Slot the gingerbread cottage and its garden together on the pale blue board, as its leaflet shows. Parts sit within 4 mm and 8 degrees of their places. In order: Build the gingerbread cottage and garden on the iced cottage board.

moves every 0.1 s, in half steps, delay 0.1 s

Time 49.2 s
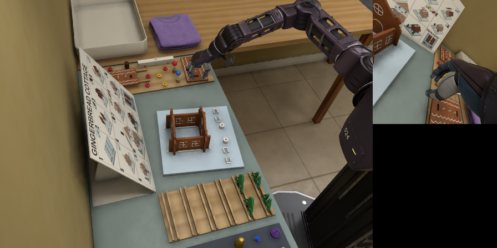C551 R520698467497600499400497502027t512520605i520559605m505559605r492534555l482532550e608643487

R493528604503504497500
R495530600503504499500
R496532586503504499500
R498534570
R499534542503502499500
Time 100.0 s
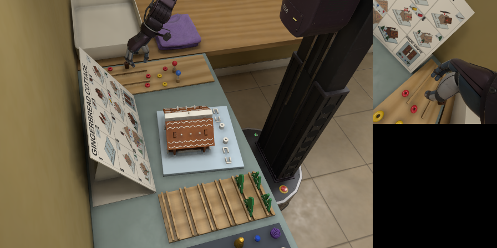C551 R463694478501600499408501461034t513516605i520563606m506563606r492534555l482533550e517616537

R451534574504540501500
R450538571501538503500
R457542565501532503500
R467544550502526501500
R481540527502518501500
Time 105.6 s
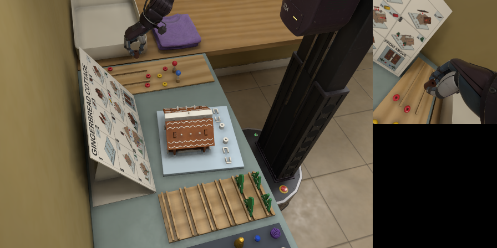C551 R465682474499600501403500477012t513525605i520550606m505548606r492536547l482535543e516610535

R564468408501480498500e487484459
R566472407500480500500e490484453
R569476406500480500500e490486445
R567478405500480500500e491488437
R567484405501482498500e494494436
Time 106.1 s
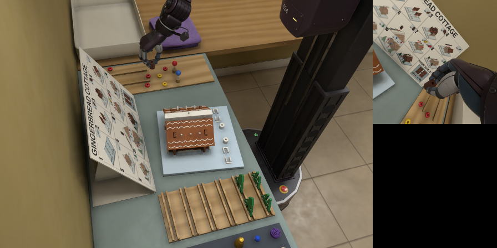C551 R480675453500600501408500461012t513525605i520550606m505548606r492536547l482535543e514607525

R567488405501482498500e497498428
R569494406498482499500e501498423
R567494405498482499500e505500419
R566496407500484500500
R565500411500486500500
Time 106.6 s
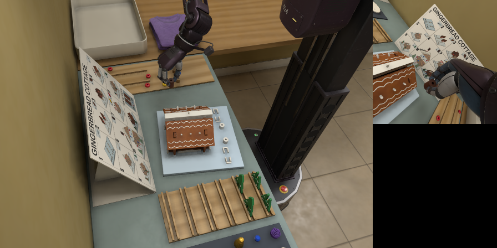C551 R499672426500600501416501445012t513525605i520550606m505548606r492536547l482535543e514606501

R556508423500488500500
R544510438500490500500
R532514459
R519516477e508508477
R510512491500498500500
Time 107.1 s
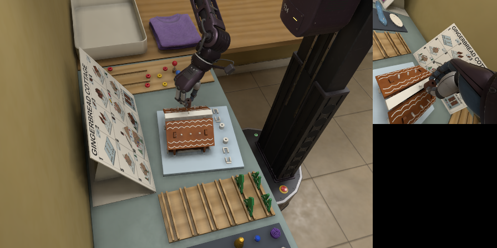C551 R510674410500600502421501439012t513525605i520550606m505548605r492536547l482535543e517610489

hold
R502502501
Rt500509497r500501499l500500499
hold
hold
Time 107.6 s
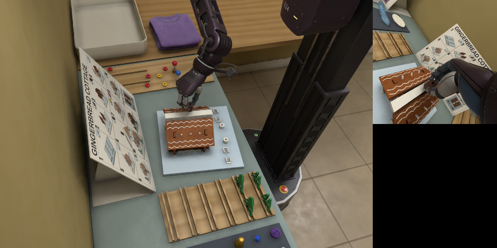C551 R511676409501600502422501438012t513525605i520550606m505548605r492536547l482535543e517610487

R502500501496500500500
R501502503491500501500
R501506503491500501500
R502508501
R501512498497502501500
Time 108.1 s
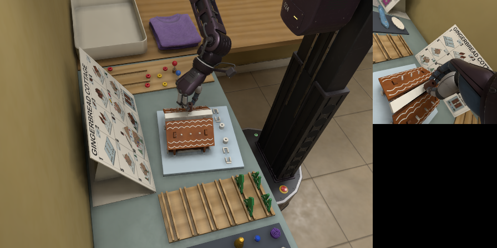C551 R511676410500600497422498438012t512525604i520550606m505548606r492536546l481535542e517612489

R501514498
R503516499500500500500
R502514501
R502508501
hold
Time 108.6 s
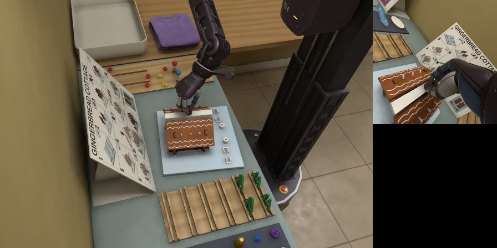C551 R510680409500600496421498438012t512525604i520550606m505548606r492536546l481535542e517615489

hold
Rt501507499i499495499m500498499
Rt500502500i500498500m500499500
Rt500499500i500501500m500501500
Rt500497500i500503500m500503500
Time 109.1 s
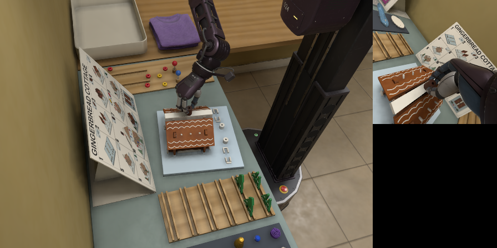C551 R510681410500600496421498438013t512524605i520551606m505549606r492536546l481535542e517615489

Rt500495499i500505499m500505499
Rt500490500i500512499m500513500r500499504l500499503
Rt500495500i500509499m500511500r500499503
Ri500505500m500506500r500498505l501498505
Rr500499502l500499502
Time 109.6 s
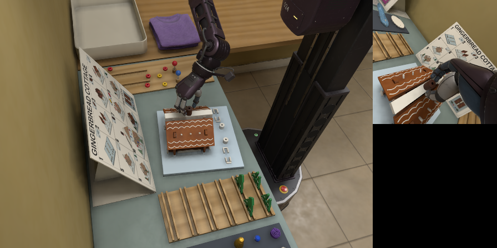C551 R510681410500600496421498438032t512516604i520561605m505560606r492535549l481534545e517615489

Rr500500502l500500501
R503496499r500500502l500500501
R501480503
R496466511r500499503l501500503
R480466542500502500500e485470546
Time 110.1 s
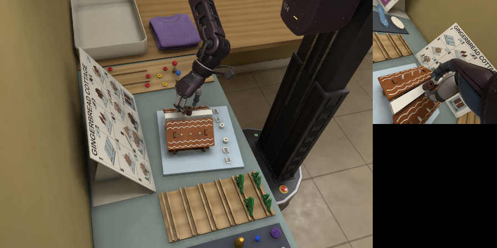C551 R510678410500600496421498438033t512516604i520562605m505562605r492534553l482533548e517614490

R465478572e482472572
R453490591502504501500e483482586
R451498599503504499500e487484591
R451504597503504499500
R452506595502504501500
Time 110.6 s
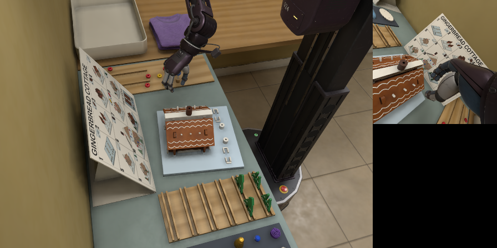C551 R498675433500600497419498441033t512516604i520562605m505562605r492534555l482533550e513608512

R452512595502504501500
R454518596503504499500e510500583
R454524596503506499500e512498571
R453528591
R455536588502504501500
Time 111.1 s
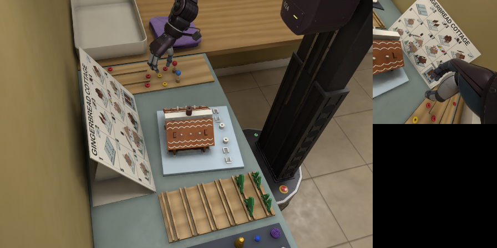C551 R486679456500600498417499444033t512516604i520562605m505562605r492534555l482533550e515608530

R455542588502506501500
R458552585
R460558579502504501500e515522533
R467570567502504501500e508530514
R473580556502504501500
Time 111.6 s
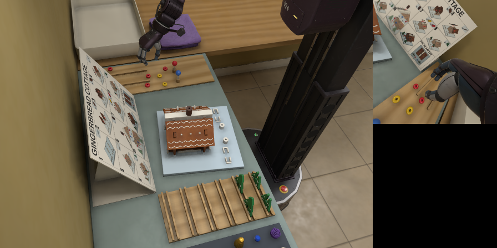C551 R475692478500600499415500447033t512516604i520562605m505562605r492534555l482533550e519613543

R482582538502504501500
R490570522
R497556509
R501540503
R503520499
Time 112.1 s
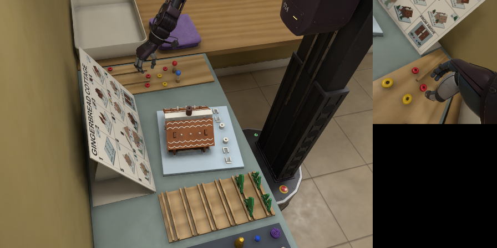C551 R471711486501600500414500449033t512516604i520562605m505562605r492534555l482533550e520624542

R503506499500502500500
hold
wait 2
Ri500501500
Rt500494501i498508501m499492495
Rt500484501i496518501m499479481
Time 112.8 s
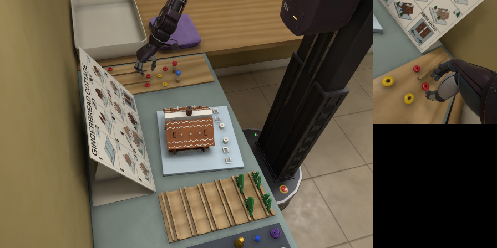C551 R471713486500600500414500449033t512516604i520563606m505561605r492534555l482533550e521627541

R503498499t501477500i496523499m499478468
Rt501480498i497518497m499486468
Rm500496481
Ri497503499m501498492
Rm501499495
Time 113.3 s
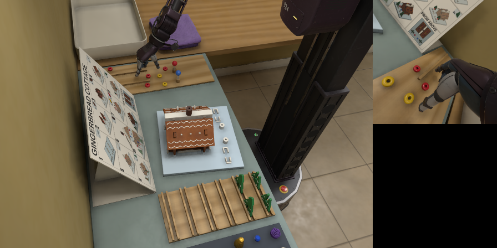C551 R471713486500600500414500449059t513491604i515587605m504537566r492534555l482533550e521627541

Ri498502499m501500496
R503500499t500506501i499493501
R501508496t500510498i499488496
R502516494501500503500t500513492i500485489
R503518497t500512488i500488487
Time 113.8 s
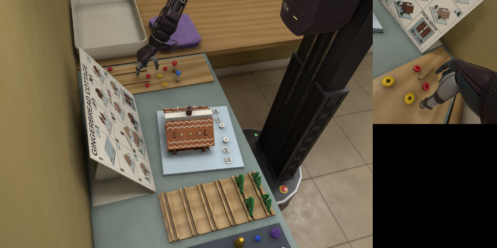C551 R471714486500600500414500449046t513499603i512577603m505537563r492534555l482533550e521627541

R503516499t500511489i501490492
R503516499t500511494i501490497
R503516499t501510497i501492499
R503514499t500503499i501494498m500500499
R503514499t500498500i500499500m499500500
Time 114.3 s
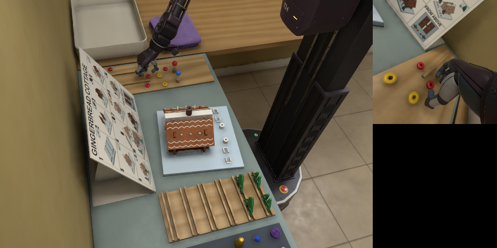C551 R471718486500600500414500449020t514516591i514561591m505537562r492534555l482533550e521631539

R503514499t500501500i500500501
R501510498i500500501
R501506498t500504500i500499500m501500500
R503502499t500508498i501491497m501500498r500500499l500500499
Rt500502500i500500499m501500500r499500500l500499500
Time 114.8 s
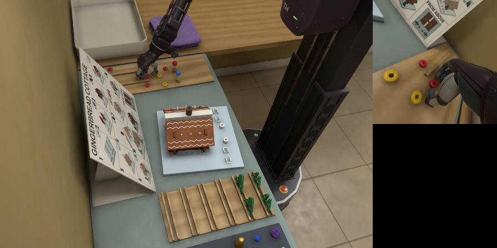C551 R471721486499600500414500449015t514520591i514557591m505537562r492534555l482533550e522634538

Ri500502501m500500501
Rr500500501
Rt501503500i500496501
Rt501505500
R503500499i501494500
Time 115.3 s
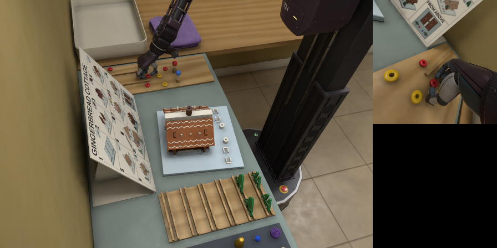C551 R471721486499600500414500449013t514522591i514556592m505537563r492533556l482532550e522634538

Ri501494500
Rt500502500i500496500
Rt500499499i500498499m500500499
R503500499t500502498i501496497m500500497r500500498l500501498
Rl501500498
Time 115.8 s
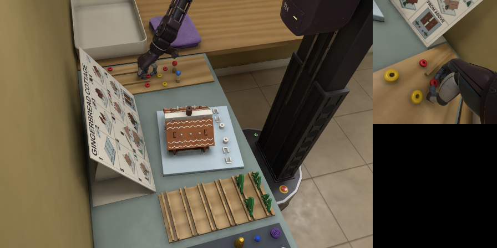C551 R471722486499600500414500449009t514523591i515552592m505537562r492533556l482532550e522634538

R501500498t501505498i501496498m500500497r500500497l501500498
Rm500500497l501500498
Rr500500498l500500498
R503498499t500503499m500500497r500500498l500500498
R503490499498502499500
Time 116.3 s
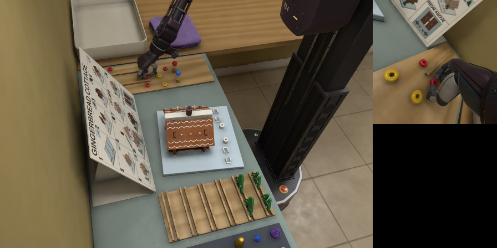C551 R471722486499600500414500449007t515525590i515552591m505537557r492533552l483533547e522634538

R503476497498504499500m500500498r500500498l500501498
R507466488494510500500
R513460475490518498500
R521460465489526496500m500501499r500501499l500501499
R525462456487532495500
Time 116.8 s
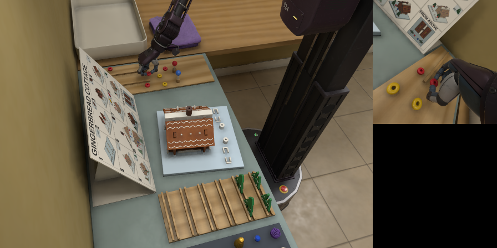C551 R472715482500600495409498458007t515525590i515552591m505537555r492533550l482534544e522632541

R526466452485534494500
R527470450483534494500e500508489
R528474453484532492500r499501499
R526478454486532493500
R526480454485534490500
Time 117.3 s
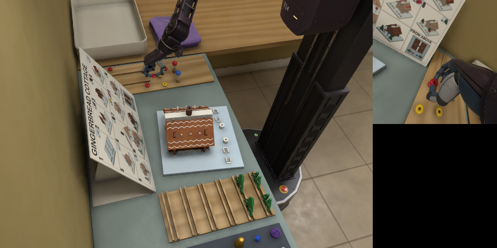C551 R479707470503598481401500487008t515525590i515552591m505538554r492535548l482535544e523634540

R526480454485534488500
R526480454485532488500
R525484456485532488500
R525486456486532486500e497510469
R526484454486530486500e495506466
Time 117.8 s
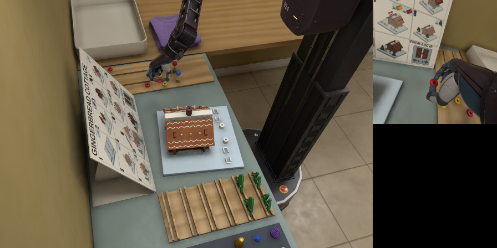C551 R485702458505594466402511517008t515525590i515552591m505538554r491535548l482535544e522639533

R524484453487530484500
R526486454487530482500
R526484452487530482500e495504462
R526484452487530482500e489492460
R527486450485530482500e486482457
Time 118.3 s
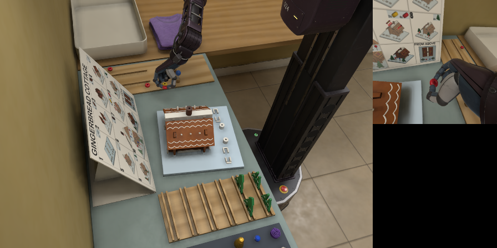C551 R492697444508587452415531542008t515525590i515552591m505538554r491535548l482535544e521640521

R528486448486528480500e486476457
R528486447486526480500e487472455
R528486447489526479500e488472451
R528488448490524481500e494482453
R526490454491518484500
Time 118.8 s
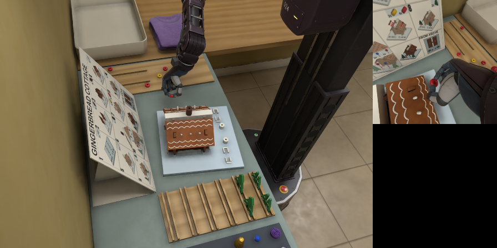C551 R498694432509580441432549555008t515525590i515552591m505538554r491535548l482535544e518635512

R520494463493512489500
R514500473496508492500
R510502485
R505502493
hold
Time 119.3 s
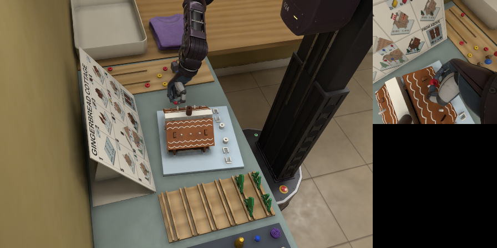C551 R502694425510577437442556559008t515525590i515552591m505538554r491535548l482535544e519635504

hold
R505502498497500501500
R507504494495502502500
R507508492
R504510489
R504512489
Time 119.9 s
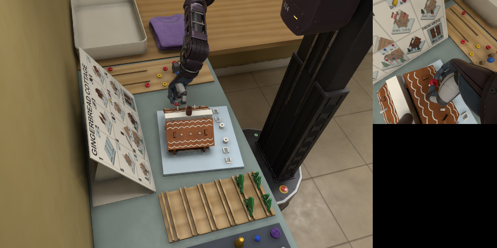C551 R502695424509575435441557558008t515525590i515552591m505538554r491535548l482535544e519637504

R504512489
R503508492
hold
hold
Ri500497499
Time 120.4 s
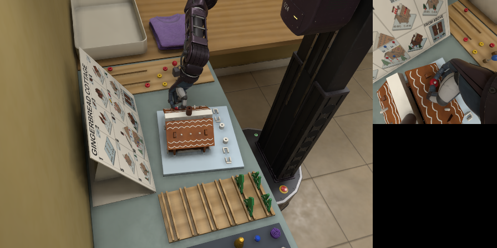C551 R502697422509575435441557558008t515525590i515552591m505538554r491535548l482535544e520638502

Rt500501500i500499500
Rt500499500i500501500
Rt500496501i500503500
R503500499t500494501i500505500
Rt499494500i499507500m500499504r500500502l500499503
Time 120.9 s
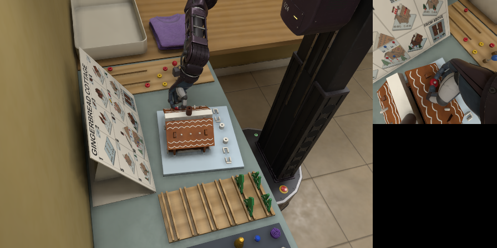C551 R502697422509575435441557558012t515522591i515554592m505538554r491535548l482535544e520638502

Rt499498499i499505500m500499506r500500503
Rm500499506r500499502
R502498501m500500504r501498503l500500501
R498490516501498503500r500498503l500500501
R493486536504494506500l500500501
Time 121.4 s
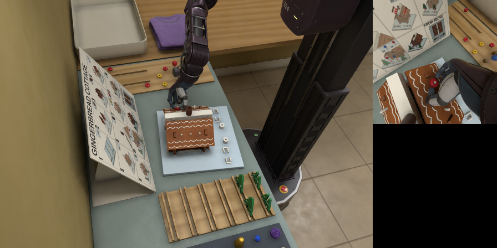C551 R503697422509575435441557558017t514519590i514560592m505536561r492534551l482534547e520638502

R485492558511486510500m500500501r500501503l501499503e486478544
R479504575517480517500r500501501e487476553
R477510579520476520500r500501501
R478512577523474519500
R478512571523474519500
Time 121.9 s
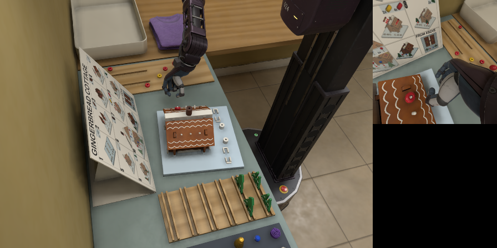C551 R498697437508583444428543554017t514519590i514560592m505537562r492534555l482533550e518634514

R480512565523474519500
R483514564523472517500e497480537
R483514564524470515500
R481514563523470513500
R481516563523472513500
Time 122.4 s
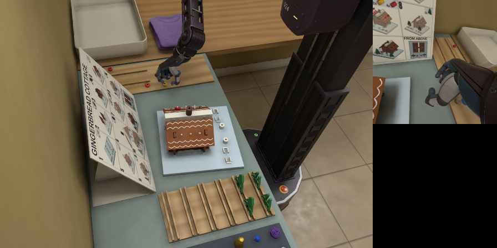C551 R492701456505593464411520540017t514519590i514560592m505537562r492534555l482533550e517630525

R480518565523472513500
R480520565524470511500e503482533
R481522568524470509500
R481526568523470506500
R481532563521474506500
